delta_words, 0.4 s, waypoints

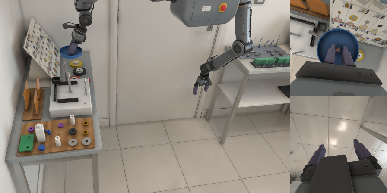R 515 1179 1644, 0 100 0, 87 0 49, 94. L -363 773 1397, -42 90 -12, -29 0 96, 24. Base. Camera 1777, 5 61 79, 100 -8 0

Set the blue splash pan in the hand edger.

R right 0 L right 14 up 32 near 115 ccw 14 close 24 B500500500
